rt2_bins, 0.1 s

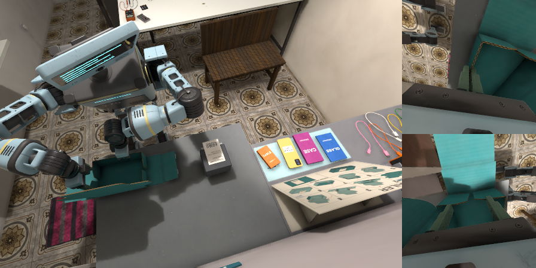R 498 -162 84, -4 1 -100, -100 -1 4, 77. L 424 -3 63, 1 -15 -99, 100 0 1, 4. Base. Camera 857 265 862, -48 10 -87, 28 96 -4

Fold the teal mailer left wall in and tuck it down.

0 127 128 127 128 128 128 75 128 128 128 128 128 128 255 128 128 128
